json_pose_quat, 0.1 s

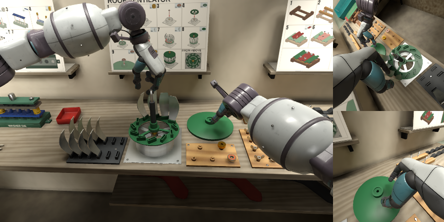R 940 -153 68, 22 49 -84, 91 -41 0, 38, tips 21 18 153, 22 98 154, 8 54 93. L 812 119 207, 2 40 -92, -16 91 39, 11, tips 22 -36 153, 23 -80 155, 9 -55 88. Base. Camera 196 -264 574, 75 36 -55, 41 -91 -3
{"right": {"position": [0.940, -0.153, 0.068], "rotation": [0.151, -0.807, -0.520, -0.236], "gripper": 0.038, "thumb": [0.021, 0.018, 0.153], "index": [0.022, 0.098, 0.154], "middle": [0.008, 0.054, 0.093]}, "left": {"position": [0.812, 0.119, 0.207], "rotation": [0.028, -0.076, 0.976, 0.203], "gripper": 0.011, "thumb": [0.022, -0.036, 0.153], "index": [0.023, -0.080, 0.155], "middle": [0.009, -0.055, 0.088]}, "base": [0.000, 0.000, 0.000]}

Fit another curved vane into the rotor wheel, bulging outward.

{"right": {"position": [0.940, -0.153, 0.069], "thumb": [0.022, 0.019, 0.153], "index": [0.021, 0.098, 0.154], "middle": [0.008, 0.055, 0.092]}, "left": {"position": [0.782, 0.157, 0.219], "rotation": [0.015, -0.144, 0.966, 0.214], "gripper": 0.006, "thumb": [0.022, -0.039, 0.153], "index": [0.024, -0.078, 0.155], "middle": [0.009, -0.054, 0.093]}}
